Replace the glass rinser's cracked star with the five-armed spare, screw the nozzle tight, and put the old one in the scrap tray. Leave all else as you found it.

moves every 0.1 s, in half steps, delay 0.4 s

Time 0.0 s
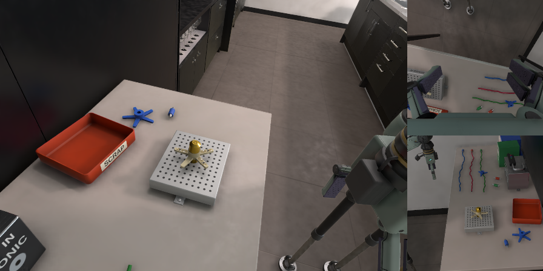C542 R554574285500600500497500400120e626553250

hold
B505499500
B518497500
B534495499
B545494499
B549493499
B542494500
B530495500
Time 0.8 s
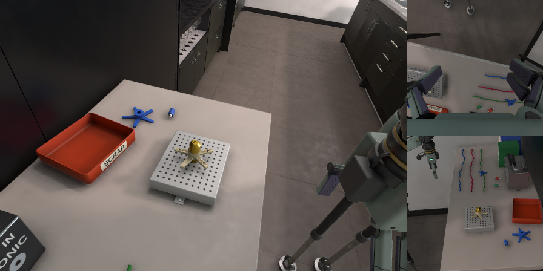C542 R547573287500600500497500400120e619553251

hold
hold
hold
hold
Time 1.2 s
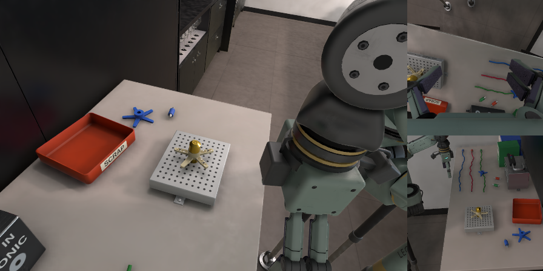C542 R528574290501600500497500400120e601553255

hold
hold
hold
R490500524500532500460e495480507
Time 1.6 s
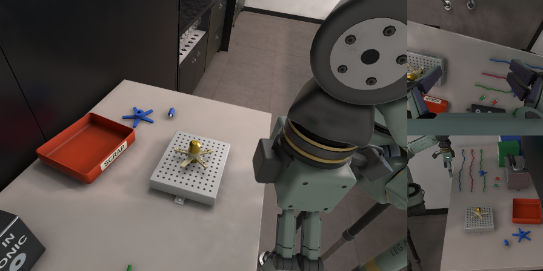C542 R529574290500600500497500400120e601553255

R482502549500566500460e481470511
R478502563500584500460e457480506
R477502566500590500460e433506495
R476500567501592502460e433500499
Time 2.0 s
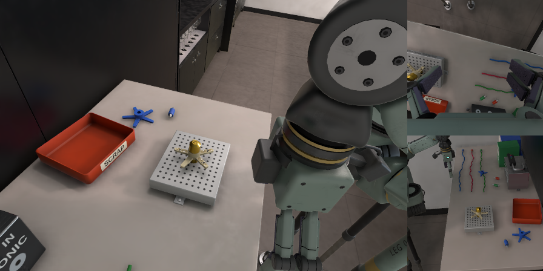C542 R528574292500600500488500401120e601551255

R476500567501590502460e436496504
R477500566500592500460e422506505
R477502566500592500460e423504509
R475502565502590499466e428496515
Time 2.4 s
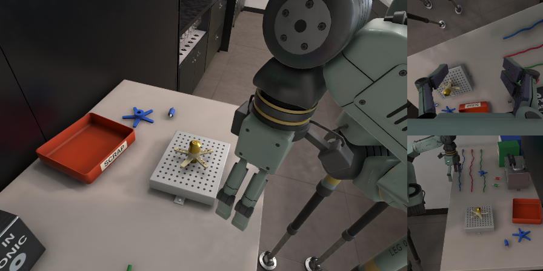C542 R523574306500600500429500429093e588549256

R476502567502590499500e419506519
R476502567501590502500e426500524
R476502567501592502500e429498529
R478500567500592500500e419508532
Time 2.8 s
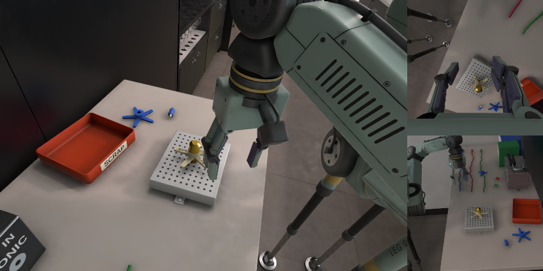C542 R517574321500600500400500492056e572549258

R477502566500590500500e424506536
R476502567501592502500e433498540
R476500564501588502500e436502541
R480500555501576502500e453494536
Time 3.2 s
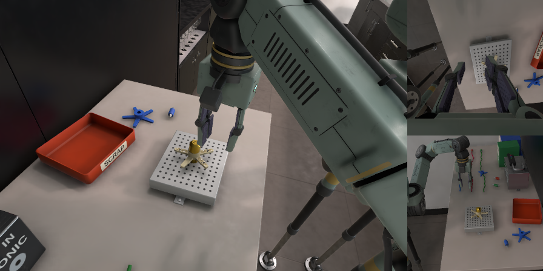C542 R512574335500600500417501556040e554550264

R486502540500556500500e472490527
R494500522500530500500e485496513
R497500506503510501500e495502503
hold
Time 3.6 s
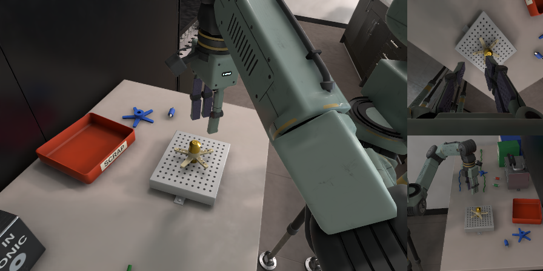C542 R507575349500600500468500595040e541549273

hold
hold
hold
R498516504500530500500e487518501
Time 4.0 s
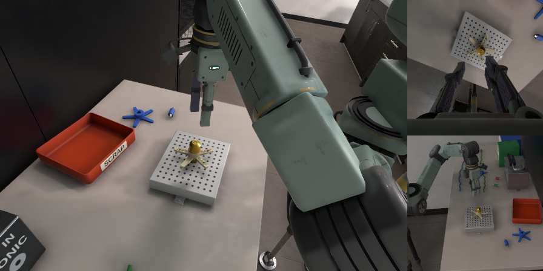C542 R506575351500600500481500598040e539548275

R495534507500562500500e485520502
R493544511498578501500e488518500
R493542511498580501500e489516501
R493542511500582500500e487522501
R494542510500580500500e490518499
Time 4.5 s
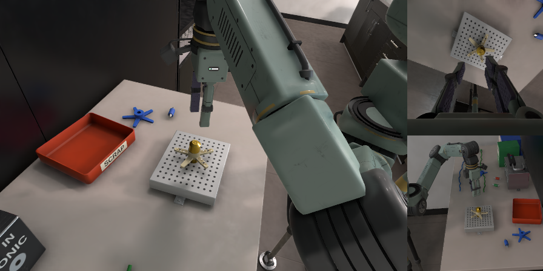C542 R506577352500600500496500600040e537551275

R496534509500568500500e487524501
R495528507500552500500e482532501
R496516505500530500500e486522503
Re496508500
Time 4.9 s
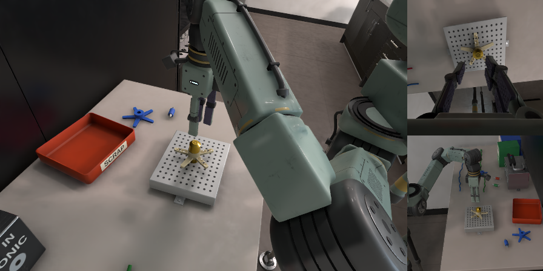C542 R504587354500600500554500584040e535555275

hold
hold
R503522501502500499500
R505542504
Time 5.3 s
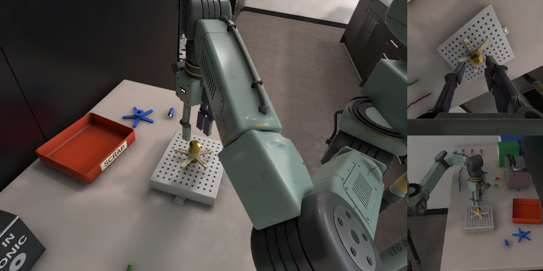C542 R503592356500600499578500563040e532559276

R504550502e500522491
R501546502e502516492
R500534500
R500520500
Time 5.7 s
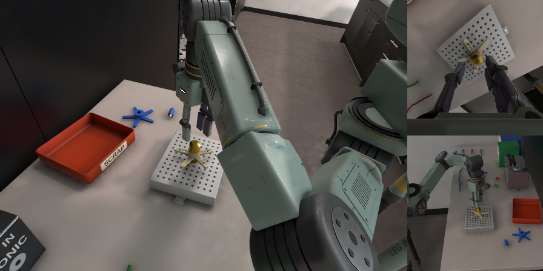C542 R504595356500600500578500563040e532562275

R500508500
hold
hold
R500500500500500500460
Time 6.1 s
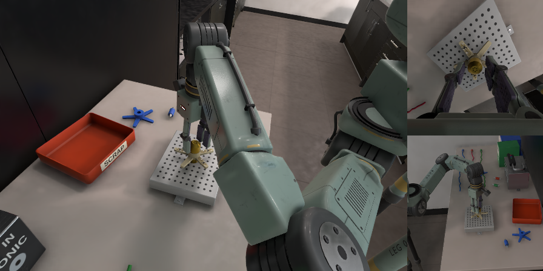C542 R504603356500600500578500563040e532565273

hold
R500502500
hold
hold
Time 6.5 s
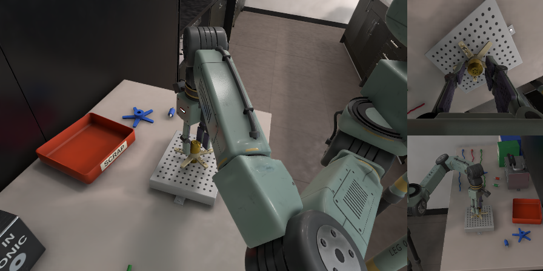C542 R504604356500600500578500563040e532566273

hold
hold
hold
hold
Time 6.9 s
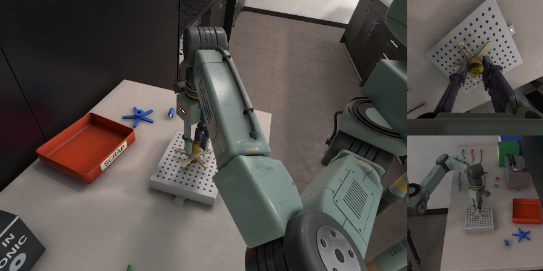C542 R504604356500600500578500563028e532566273

hold
R500500500500456500500e511478496
R500500500500410500500
R500500500500394500500e526450497
R500500500500394500500
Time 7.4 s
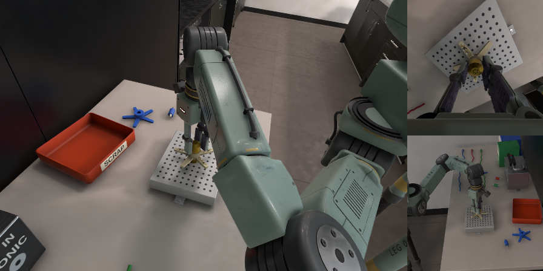C542 R504604356500600500578500563028e532566273

R500500500500394500500
R500500500500392500500e512478500
R500500500500394500500
R500500500500394500500e503494501
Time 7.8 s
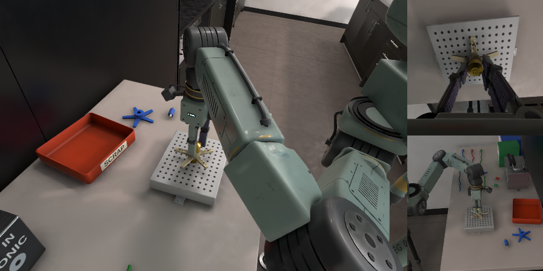C542 R504604356500600500517500599028e537556273

R500500500500392500500e497504499
R500500500500394500500e500498500
R500500500500392500500e498502501
R500500500500392500500e500500500
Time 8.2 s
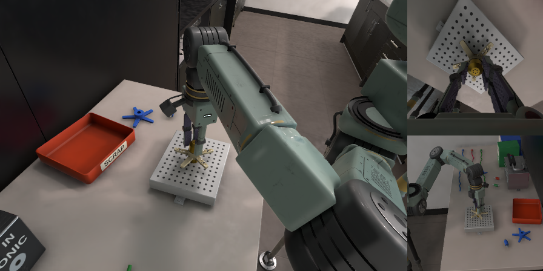C542 R504604356500600500440500580028e539552273

R500500500502394499500e500502500
R500500500502392499500e500502500
R500500500500394500500e503496501
R500500500500390500500e498502501
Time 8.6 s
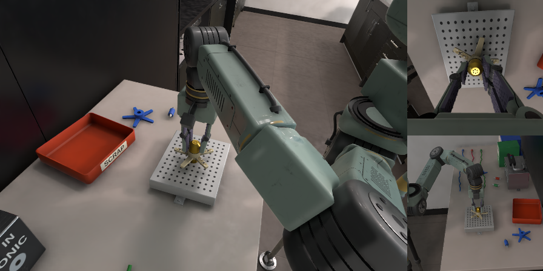C542 R504604356500600500401500513028e538552273

R499500498500390500500e500500500
R499500498502394499500e502500499
R499500498502394499500e501504497
R499500498502390499500e501498502
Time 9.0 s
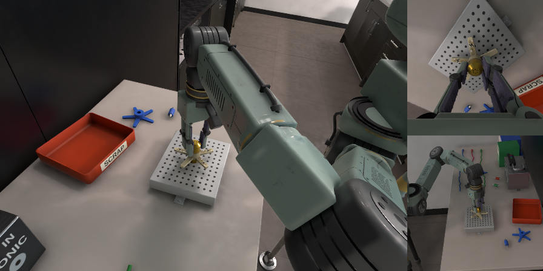C542 R504604356500600500422500437028e539552273

R499500498500390500500e497504499
R499500498500392500500e500502500
R499500498500392500500e500500500
R499500498502392499500e500502500
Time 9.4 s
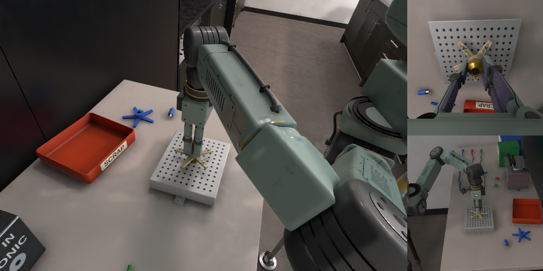C542 R504604356500600500491500400028e539552273

R499500498502392499500e502500499
R500500500500390500500e499504498
R500500500500392500500
R500500500500402500500
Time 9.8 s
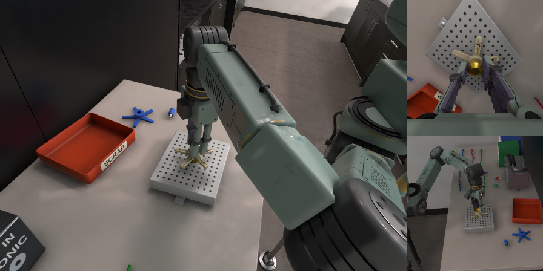C542 R504604356500600500565500424028e538552273

R500500500500438500500
R500500500500478500500
hold
hold
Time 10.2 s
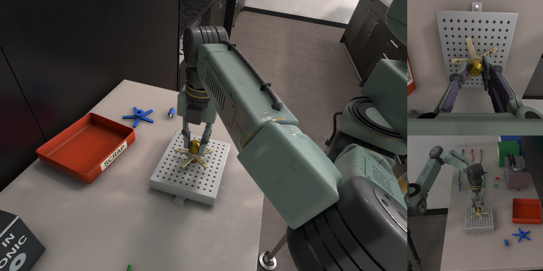C542 R504604356500600500600500493028e540549274

R500500500500508500510
R500500500500524500507
R500500500500558500500
R500502500500590500500
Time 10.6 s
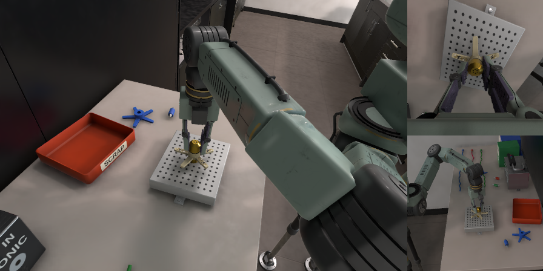C542 R504604356500600500600500503028e541547274

R500502500500604500500
R500500500500608500500e473550501
R500500500500606500500e488522502
R500500500498610501500e494510501
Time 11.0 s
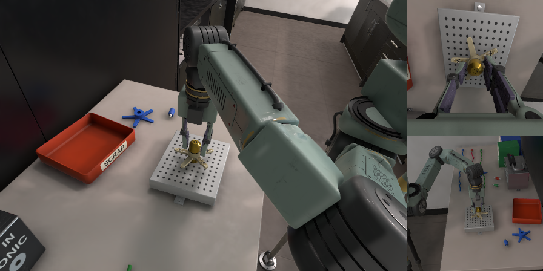C542 R504604356500600500593500463035e538554273

R500500500498610501500e497502502
R500500500500608500500e497506499
R500500500500610500500e502496499
R500500500500608500500e500500500
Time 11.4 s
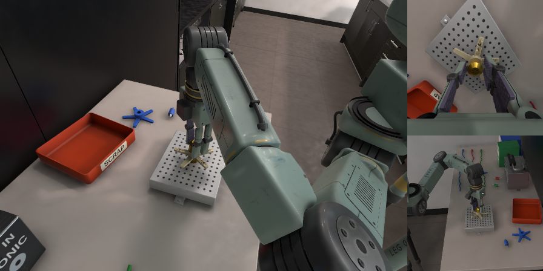C542 R504604356500600500537500407035e534561273

R500500500500610500500e501496502
R500500500500608500500e498504501
R500500500500606500500e500500500
R500500500500608500500e502496499
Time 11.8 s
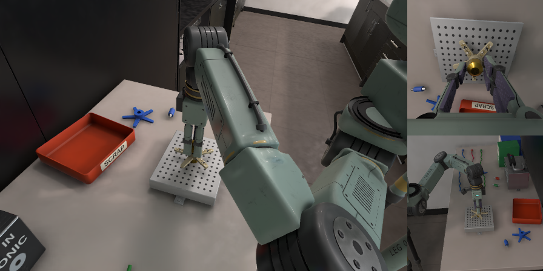C542 R504604356500600500458500409035e534561273

R500500500499608503500e500500500
R500500500501610502500e501502497
R500500500500610500500e497506499
R500500500500608500500e502496499
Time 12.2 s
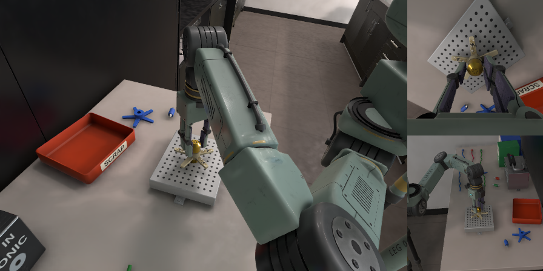C542 R504604356500600500405500467035e534561273

R500502500500608500500e502498499
R502500499498610501500e502496499
R500500500500608500500e497506499
R500500500500610500500e500500500
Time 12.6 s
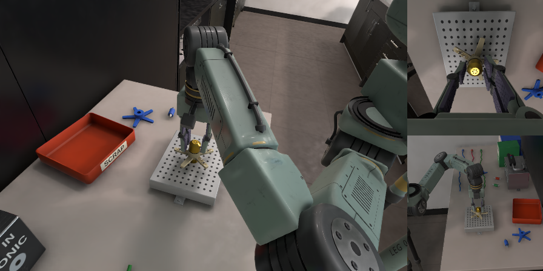C542 R504604356500600500411500546035e534562273

R500500500500608500500e503496498
R500500500500608500500e500500500
R500500500501608502500e503496498
R500500500501608502500e499506498
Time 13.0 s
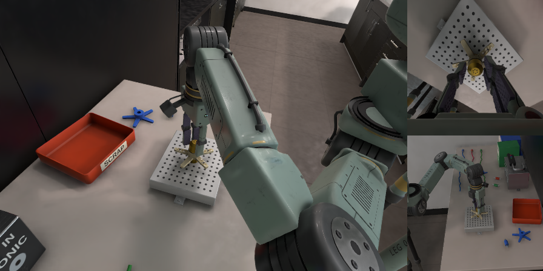C542 R504604356500600500464500593035e534562273

R500500500500608500500
R500500500500602500500e478546506
R498500501500562500500
R500500500500522500500
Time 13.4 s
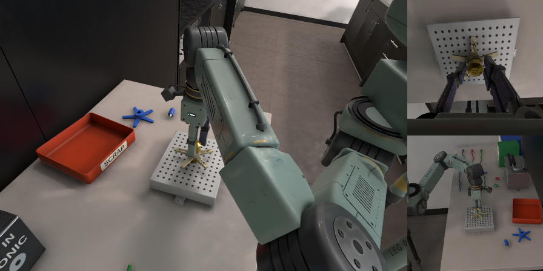C542 R504604356500600500551500586035e534562273

hold
hold
R500500500500490500465
R500500500500476500500
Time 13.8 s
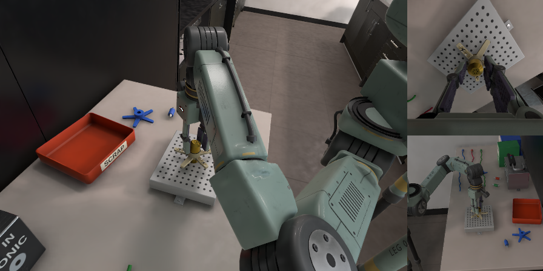C542 R504604356500600500586500551035e531568274

R500500500500444500500e514470497
R500500500500412500500
R500500500500394500500e524448498
R500500500499392498500e527444499
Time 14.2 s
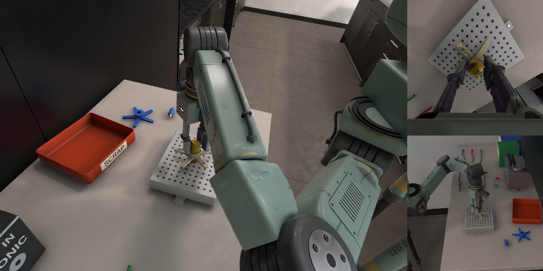C542 R504604356500600500581500558029e531568273

R500500500499392498500e527444503
R500500500500392500500e517468502
R500500500500390500500e510482501
R500500500500392500500e500500500
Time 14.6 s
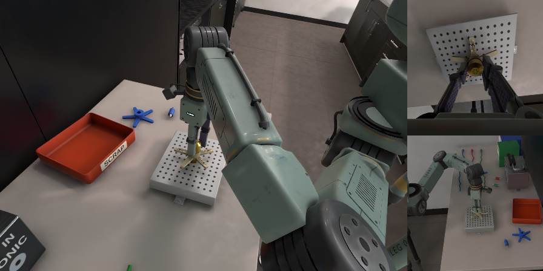C542 R504604356500600500522500598028e536557273

R500500500500392500500e500500500
R500500500500390500500e500500500
R500500500500390500500e500500500
R500500500500394500500e497506499
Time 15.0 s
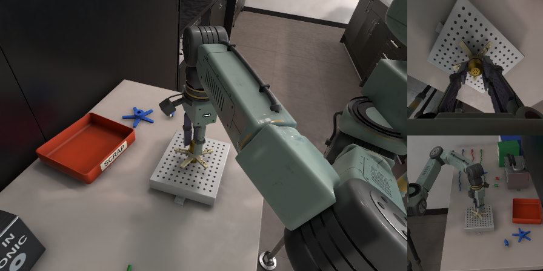C542 R504604356500600500445500583028e539552273

R500500500500390500500e496508498
R500500500500392500500e496508498
R500500500500390500500e502498499
R499500498500390500500e500502500
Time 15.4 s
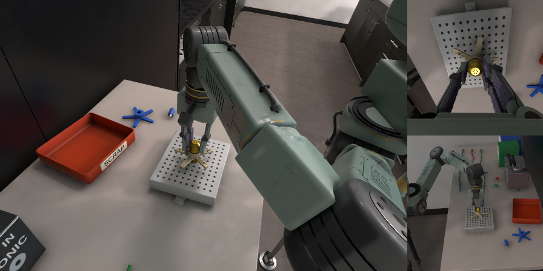C542 R504604356500600500401500516028e538552273

R499500498500392500500e502500499
R499500498500390500500e502500499
R499500498500394500500e499502498
R499500498500392500500e502498499
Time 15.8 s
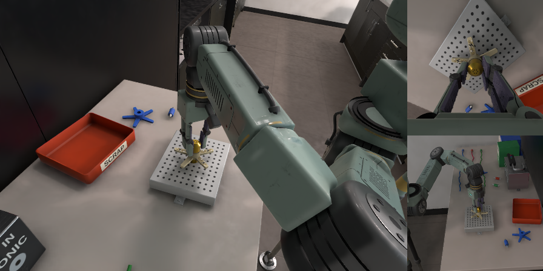C542 R504603356500600500420500440028e538553273

R499500498500390500500e499502498
R499500498500390500500e502500499
R499500498500392500500e502500499
R499500498500392500500e499504498
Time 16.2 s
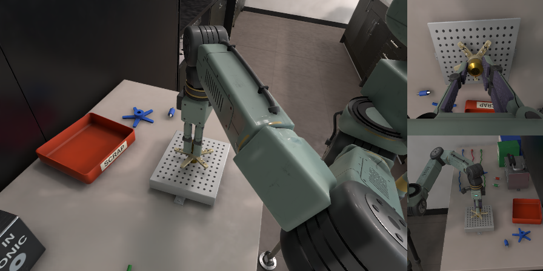C542 R504603356500600500488500401028e538553273

R499500498500392500500e503496498
R500500500500392500500e504492500
R502500499500392500500e508490498
R502500499500398500500
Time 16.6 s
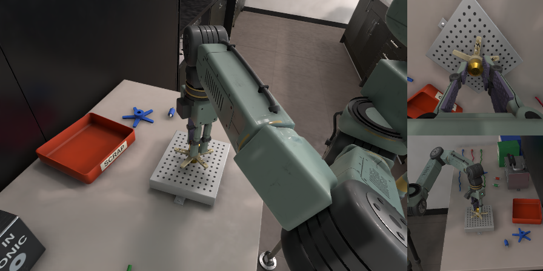C542 R504603356500600500565500424028e538553273

R502500499500436500500
hold
hold
R500500500500500500500
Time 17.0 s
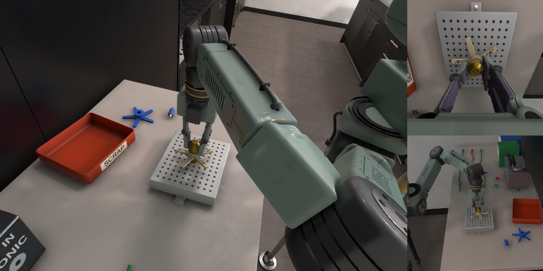C542 R504603356500600500600500492028e540550274

hold
R500500500500502500510
R500500500500510500507
R500500500500522500500
R500500500500556500500
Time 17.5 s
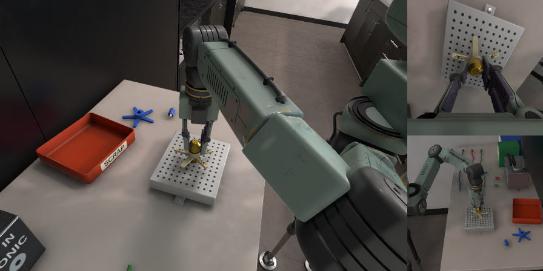C542 R504603356500600500600500503028e541548274

R500500500500590500500e478544494
R500500500500604500500
R500500500500610500500
R500500500500610500500e486530499
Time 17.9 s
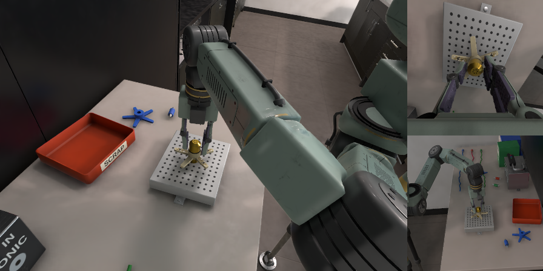C542 R504603356500600500598500481035e539552273

R500500500500610500500e496508500
R502500499498610501500e501494502
R500502500500608500500e500500500
R500500500500608500500e502498499
